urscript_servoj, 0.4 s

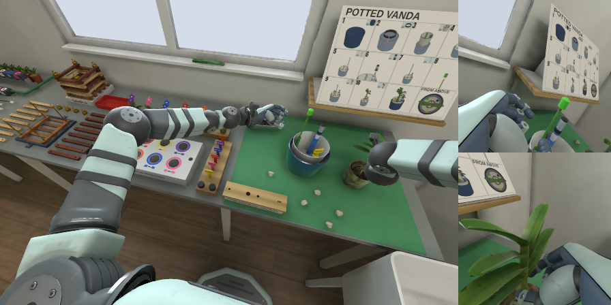R joints 127 27 22 103 54 31 78, 599 -362 949, 69 8 -72, 11 -99 0, 12, tips 13 22 104, 13 56 105, 5 37 62, -8 34 56. L joints 97 23 56 74 -19 -9 4, 639 -52 1025, -12 -96 -26, -99 12 0, 21, tips 14 -16 90, 14 -62 92, 5 -37 63, -8 -34 56. Torso joints 718. Base. Head 15 51. Camera 130 19 1445, 60 16 -78, 25 -97 0
servoj([2.2083, 0.4639, 0.3848, 1.8054, 0.9371, 0.5421, 1.3663]) # right
rq_move(217) # right
set_thumb([0.013, 0.022, 0.104]) # right
set_index([0.013, 0.056, 0.105]) # right
set_middle([0.005, 0.037, 0.062]) # right
set_ring([-0.008, 0.034, 0.056]) # right
servoj([1.6875, 0.4029, 0.9849, 1.2832, -0.3243, -0.1621, 0.0636]) # left
rq_move(188) # left
set_thumb([0.014, -0.016, 0.090]) # left
set_index([0.014, -0.062, 0.092]) # left
set_middle([0.005, -0.037, 0.063]) # left
set_ring([-0.008, -0.034, 0.056]) # left
set_torso([0.718])
set_base([0.000, 0.000, 0.0000])
set_head([0.2547, 0.8949])

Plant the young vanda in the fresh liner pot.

servoj([2.1788, 0.4467, 0.3920, 1.7706, 0.9394, 0.5340, 1.3756]) # right
set_middle([0.005, 0.036, 0.063]) # right
servoj([1.6882, 0.4042, 0.9847, 1.2851, -0.3247, -0.1616, 0.0630]) # left
set_thumb([0.014, -0.015, 0.090]) # left
set_index([0.014, -0.062, 0.091]) # left
set_ring([-0.008, -0.034, 0.055]) # left
set_base([0.000, 0.000, -0.0001])
